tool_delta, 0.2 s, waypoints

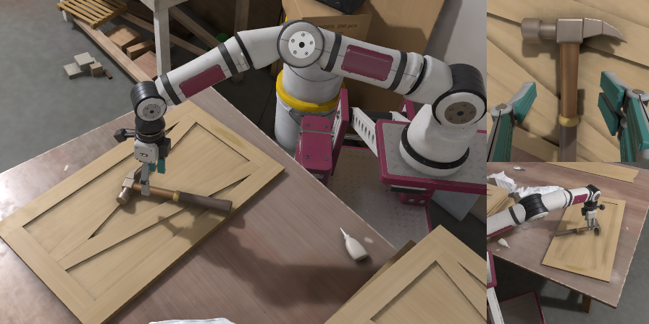R -161 1068 870, -3 100 -8, 21 8 97, 72. Camera 1145, 5 75 66, 100 -7 0

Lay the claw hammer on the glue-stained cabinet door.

R474507460509528498530
